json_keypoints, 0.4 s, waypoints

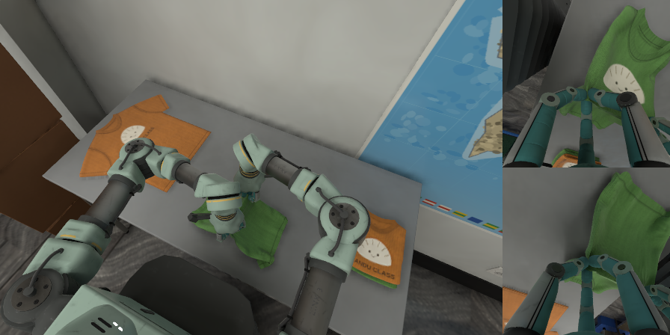R 514 26 114, 0 0 -100, -100 1 0, 3, tips 0 -4 146, 9 7 146, -11 8 145. L 375 28 113, 0 0 -100, 50 86 0, 2, tips 0 11 144, 7 -3 143, -8 -4 143. Base. Camera 160 -128 888, 49 21 -85, 43 -90 3
{"right": {"points": [513.8, 26.3, 233.6, 525.0, 25.9, 113.5, 502.0, 26.1, 113.6], "thumb": [0.0, -3.8, 146.3], "index": [9.2, 7.1, 146.3], "middle": [-10.7, 7.5, 144.9]}, "left": {"points": [375.0, 28.4, 232.6, 380.3, 37.6, 112.6, 369.1, 18.4, 112.7], "thumb": [0.0, 11.1, 144.0], "index": [7.0, -2.9, 142.6], "middle": [-7.8, -3.9, 142.7]}, "base": [0.0, 0.0, 0.000]}

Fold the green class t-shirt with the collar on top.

{"right": {"points": [513.1, 26.1, 244.9, 534.5, 26.5, 125.0, 492.5, 26.8, 124.9], "thumb": [0.0, 18.8, 130.6], "index": [-20.2, -11.5, 123.7], "middle": [13.3, -8.1, 126.5]}, "left": {"points": [374.6, 28.8, 243.6, 382.0, 40.5, 123.5, 367.2, 15.3, 123.7], "thumb": [0.0, -6.6, 133.2], "index": [-13.9, 8.2, 126.5], "middle": [14.2, 8.2, 126.5]}, "base": [0.0, 0.4, 0.000]}
